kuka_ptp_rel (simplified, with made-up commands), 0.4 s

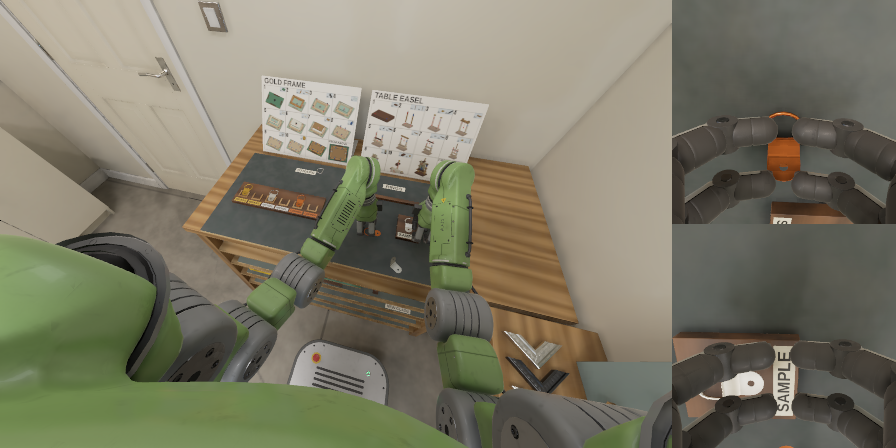R joints -6 0 64 47 123 144 -54, 546 -152 876, 0 0 -100, -100 -5 0, 8, tips 18 -12 131, 18 12 130, -18 12 130, -18 -12 131. L joints -17 8 44 61 136 140 -30, 539 14 859, 2 -18 -98, 100 5 1, 8, tips 18 12 131, 18 -12 131, -18 -13 129, -18 13 129. Torso joints 674. Base. Camera 102 18 1509, 54 14 -83, 25 -97 0

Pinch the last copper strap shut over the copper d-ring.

R: PTP_REL {A1 0.21, A2 0.28, A3 -0.10, A4 -0.25, A5 0.02, A6 0.03, A7 -0.22}
L: PTP_REL {A1 -3.34, A2 2.77, A3 -0.53, A4 -3.86, A5 -4.99, A6 0.35, A7 1.09}
L: SET_middle({middle_x 0.0, middle_y 0.9, middle_z 1.8})
L: SET_ring({ring_x 0.0, ring_y -1.0, ring_z 0.5})
SET_base({forward 0.0, left 0.1, turn_left 0.05})
